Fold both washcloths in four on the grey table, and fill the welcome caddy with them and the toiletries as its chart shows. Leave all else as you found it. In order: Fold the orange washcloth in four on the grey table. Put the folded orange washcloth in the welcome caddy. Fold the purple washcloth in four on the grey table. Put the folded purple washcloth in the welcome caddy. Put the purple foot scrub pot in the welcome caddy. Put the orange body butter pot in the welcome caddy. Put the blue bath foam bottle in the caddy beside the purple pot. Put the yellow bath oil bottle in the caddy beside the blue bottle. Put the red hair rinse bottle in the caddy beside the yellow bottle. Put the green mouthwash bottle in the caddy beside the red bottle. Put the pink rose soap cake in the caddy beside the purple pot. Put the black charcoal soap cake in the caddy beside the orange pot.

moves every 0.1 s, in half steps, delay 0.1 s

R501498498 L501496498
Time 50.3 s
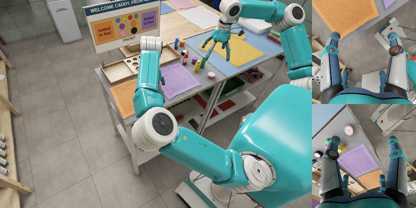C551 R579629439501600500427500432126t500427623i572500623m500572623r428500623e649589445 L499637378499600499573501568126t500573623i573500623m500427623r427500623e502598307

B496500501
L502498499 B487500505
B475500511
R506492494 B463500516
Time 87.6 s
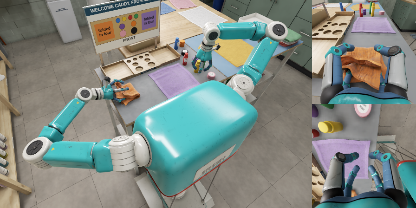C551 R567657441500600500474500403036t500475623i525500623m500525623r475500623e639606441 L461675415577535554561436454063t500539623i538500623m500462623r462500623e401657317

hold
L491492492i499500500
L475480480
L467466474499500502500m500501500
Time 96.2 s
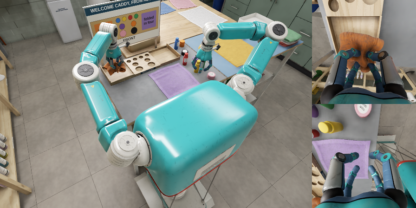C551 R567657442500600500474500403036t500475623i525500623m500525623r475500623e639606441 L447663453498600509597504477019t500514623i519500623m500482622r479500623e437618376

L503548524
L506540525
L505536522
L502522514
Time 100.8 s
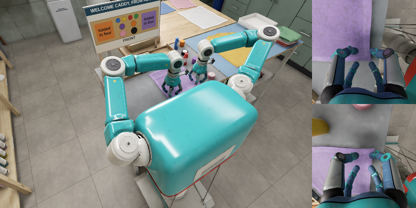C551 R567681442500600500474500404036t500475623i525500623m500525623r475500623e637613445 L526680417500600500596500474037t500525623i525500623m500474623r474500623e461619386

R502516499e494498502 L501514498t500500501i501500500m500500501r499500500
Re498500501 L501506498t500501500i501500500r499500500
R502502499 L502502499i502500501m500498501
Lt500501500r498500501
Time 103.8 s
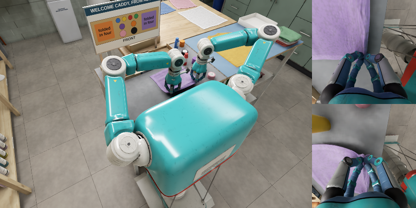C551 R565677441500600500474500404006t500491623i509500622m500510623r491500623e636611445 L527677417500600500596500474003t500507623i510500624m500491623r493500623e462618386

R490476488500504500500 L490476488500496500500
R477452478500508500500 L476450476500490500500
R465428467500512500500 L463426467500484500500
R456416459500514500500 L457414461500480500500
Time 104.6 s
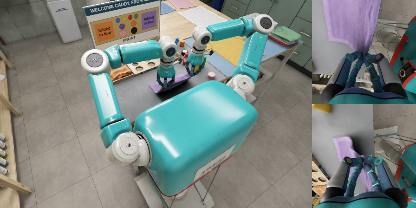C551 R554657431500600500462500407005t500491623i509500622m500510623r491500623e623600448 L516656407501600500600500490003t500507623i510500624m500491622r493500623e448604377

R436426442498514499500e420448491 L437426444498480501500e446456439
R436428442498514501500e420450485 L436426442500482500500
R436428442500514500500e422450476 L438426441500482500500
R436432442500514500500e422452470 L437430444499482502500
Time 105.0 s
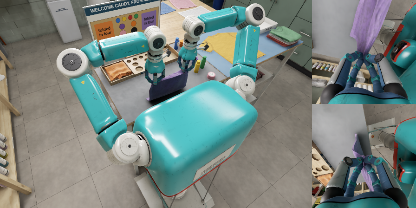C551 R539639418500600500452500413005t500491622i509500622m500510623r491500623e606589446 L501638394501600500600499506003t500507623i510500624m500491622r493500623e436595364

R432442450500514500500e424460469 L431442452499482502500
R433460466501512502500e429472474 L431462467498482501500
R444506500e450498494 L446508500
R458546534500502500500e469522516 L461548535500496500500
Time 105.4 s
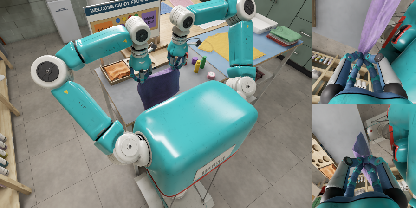C551 R526627409500600500444500417005t500491622i509500622m500510623r491500623e589580439 L489627385500600500598500518003t500507623i510500624m500491622r493500623e425591349

R468566554e479536527 L468566554501500502500
R469566556500498500500e482538529 L469564556501504502500
R467558556501492502500e481538527 L466558554500508500500
R464552561501488502500e478540525 L464552559500514500500
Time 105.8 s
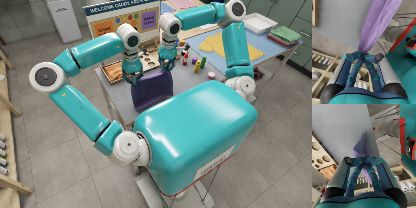C551 R516639417500600500443500418005t500491622i509500622m500510623r491500623e583586443 L479638393500600500598500520003t500507623i510500624m500491622r493500623e421599352

R462548566500486500500e475540522 L461548564502518499500
R460544567500482500500e472540519 L460544567502520501500
R459540565501480502500e472540517 L459542565502520501500
R460540567502482501500e471540515 L459542565500520500500
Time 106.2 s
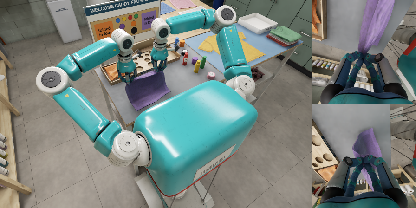C551 R508650431500600499452500412005t500491622i509500622m500510623r491500623e578595448 L470649407500600500600500508003t500507623i510500624m500491622r493500623e420608357

R458542567502482501500e468540512 L460542567500520500500
R458542567500480500500e465540509 L458542567502522501500
R460540567500482500500 L460542567502522501500
R461538564502482501500 L461540564502520499500
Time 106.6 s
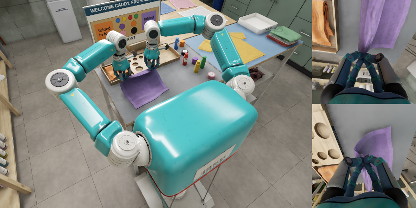C551 R499659446500600499465500406005t500491622i509500622m500510623r491500623e570603451 L461659422500600499600500492003t500507623i510500624m500491622r493500623e421615362

R465534557502484501500 L465536557502518499500i458500455
R472528546501486502500 L472528544502516501500
R485514526 L484514524
hold
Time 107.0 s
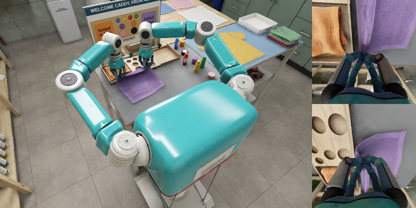C551 R491668459500600500476500403005t500491622i509500622m500510623r491500623e563612451 L453667435500600500598500479003t500507623i510500624m500491622r493500623e425621368

R499496498502500499500
R501496498 L501496498
hold
R503496497 L503496497
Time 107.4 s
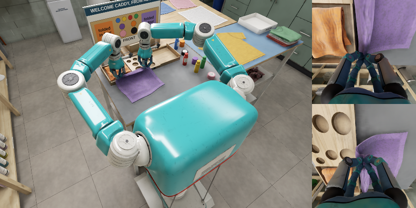C551 R490668460500600500477500403005t500491622i509500622m500510623r491500623e562613451 L453668436500600500598500478003t500507623i510500624m500491622r493500623e426622368

R512498486500496500500 L516496485500498500500
R523498474500492500500 L529496470500494500500
R536500466500490500500e536486510 L538498459500492500500
R539500463500490500500e538484509 L543500456500490500500
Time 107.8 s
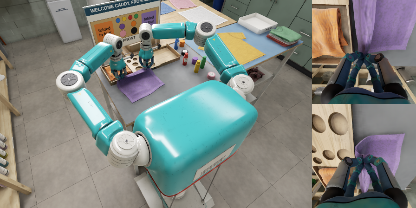C551 R493668457500600500480500402005t500491622i509500622m500510623r491500623e564612452 L456668433500600500598500480003t500507623i510500624m500491622r493500623e424621367

R539504463500490500500e536490510 L545502455498490501500
R537508464500492500500e532494509 L543504456498492499500
R534514467500494500500i460500458 L540510459499494498500
R531516470500496500500 L536514462
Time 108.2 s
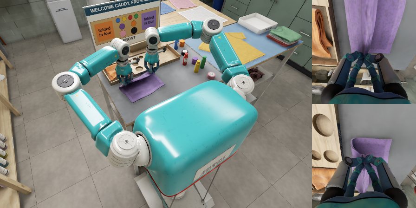C551 R501670450500600500487500401005t500491622i509500622m500510623r491500623e572609454 L465669423500600500599500486003t500507623i510500624m500491622r493500623e422621365

R527518473 L531518465500498500500
R526520475 L530522468
R524520476 L527524471
R521518479 L524520476
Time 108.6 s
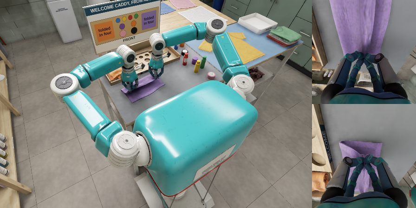C551 R507674444500600501488501401005t500491622i509500622m500510623r491500623e577610456 L471673416500600500599500488003t500507623i510500624m500491622r493500623e421622364

R513510488 L514510485
hold
R501496498 L499498498
hold
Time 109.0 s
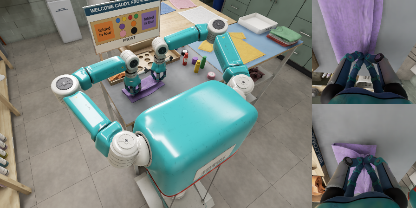C551 R509677441500600500488500401005t500491622i509500622m500510623r491500623e578611456 L475677413500600500599500488003t500507623i510500624m500491622r493500623e421624364

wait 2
Rt500527478i464500464m500463464r536500463 Lt500473477i462500461m500537464r536500462
Rt500507492i484500486m500484486r516500485 L502496499t500491491i481500483m500518485r517500484
Rt500482500i516500500m500515499r485500499 Lt500515500i510500498m500489499r487500498
Rt500473501i527500501m500527501r473500500 Lt500524501i521500500m500478501r476500500
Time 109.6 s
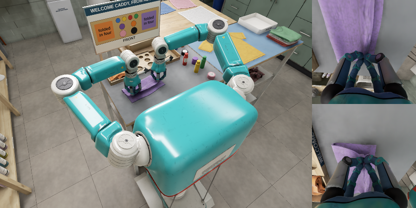C551 R509677441500600500488500401008t500490621i510500621m500511622r490500622e579611456 L475676413500600500599500488006t500509621i511500623m500489622r492500623e421624364

Rt500471502i531500502m500529502r470500501 Lt500526502i523500501m500476502r473500501
R502494499t500485501i519500501m500519501r481500501 Lt500514501i516500502m500484502r482500502
R502474499t500496500i507500500m500507500r493500500 L501498498t500504500i506500500m500494500r493500500
R505450503t500501500m500501500 L502494499t500499500r499500500
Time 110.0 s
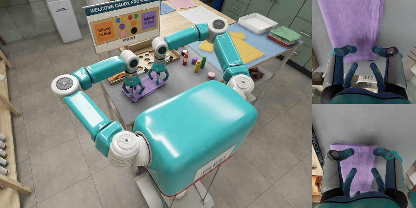C551 R509676441500600500488500401062t500462623i537500623m500537623r463500623e579611456 L475676413500600500599500488052t500533623i532500623m500468623r468500623e421624364

R517428516i499500500m500499500e527466492 L505474503m500501500r501500500
R535422531e544466493 L514456512
R553440551e558480499 L540460536502500499500
R565466564e575496504 L562476559
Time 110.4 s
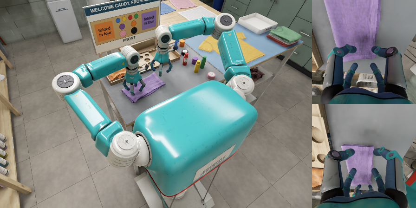C551 R514662446500600500488500401061t500463623i537500623m500537623r463500623e584605455 L477671415500600500599500488050t500532623i532500623m500468623r468500623e422621365

R574484571e575506504 L574488571504500499500
R577494573e574512503 L577496573
R574496571e569512500 L577498573504500501500
R572498570e561508496 L577498573504502501500
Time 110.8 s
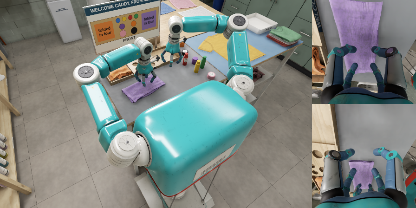C551 R530660461500600500488500401061t500463623i537500623m500537623r463500623e600605456 L492669431501600502599499488050t500532623i532500623m500468623r468500623e438620377

R562498559500502500500e549510496 L575506569506502498500
R544498543e534508496 L567520561
R523498522e516506499 L541544540
L517562516
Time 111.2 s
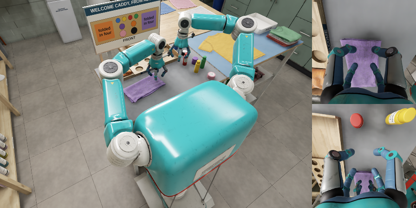C551 R541660473500600499488499401061t500463623i537500623m500537623r463500623e611607455 L507672445501600504599499487050t500532623i532500623m500468623r468500623e458622386

R499496498 L502556501
L499538498
L501516498
hold
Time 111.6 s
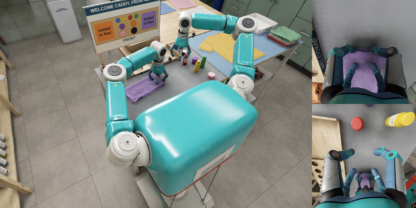C551 R542660473500600500488500401061t500463623i537500623m500537623r463500623e612607455 L508683446501600505599499488050t500532623i532500623m500469623r468500622e461628388

hold
Lr499500501
Lt500496500i496500500m500504500r503500501
Lt500495500
L502502499t500495500i496500500m500505500r504500500
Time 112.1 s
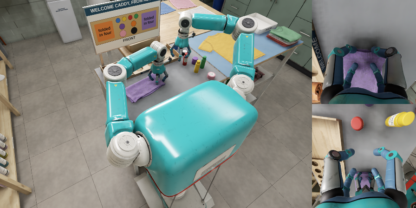C551 R542660473500600500488500401061t500463623i537500623m500537623r463500623e612607455 L508683446501600505599500488047t500530623i530500623m500470623r469500623e461628388

Lt500495500i496500500m500504500r504500500
L500502500502500499500t500495500i496500500m500504500r504500500
Lt500495500i496500500m500504500
Lt500495500i495500500m500504500r503500500
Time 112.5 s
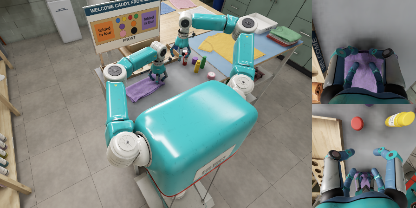C551 R542660473500600500488500401061t500463623i537500623m500537623r463500623e612607455 L508683446501600505599500488036t500524623i526500623m500474623r474500622e461628388

Lt500495500i495500500m500504500r503500501
Lt500495500i495500500m500504501r503500501
Lt500495500i495500500m500504501r503500501
Lt500495500i495500500m500504500r504500500
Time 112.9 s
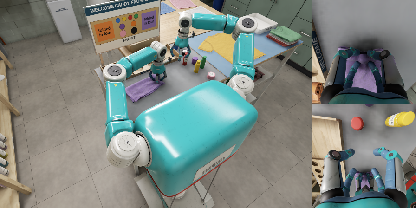C551 R542660473500600500488500401061t500463623i537500623m500537623r463500623e612607455 L508683446501600505599500488028t500519623i522500623m500478623r476500623e461628388

Lt500495500i495500500m500505500r504500500
Lt500495500i494500500m500506500r504500501
Lt500494500i494500500r504500501
Lt500494499i493500499m500506499r505500500
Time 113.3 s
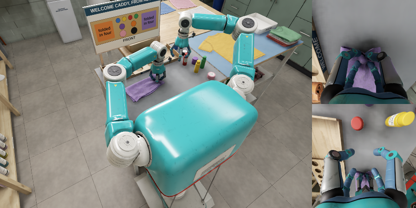C551 R542660473500600500488500401061t500463623i537500623m500537623r463500623e612607455 L508683446501600505599500488019t500513624i518500624m500481624r479500623e461628388

Lt500494499i492500499m500502499r506500499
Lt500494499i492500499r502500499
Lt500494499i491500498
L501502498t500492496i486500493m500512495r512500495
L501490498t500479485i469500477m500530481r530500482
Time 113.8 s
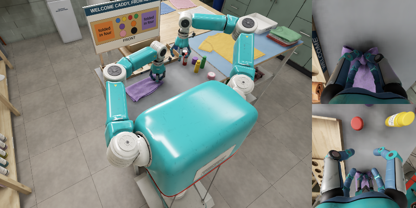C551 R542660473500600500488500401061t500463623i537500623m500537623r463500623e612607455 L508682446501600505599500488014t500509625i514500626m500481624r480500624e461628388

L501476498t500470474i458500459m500542465r542500466
L500464500t500468470i456500453m500541461r542500461
L499462498t500469472i457500455m500539463r540500462
L501474498
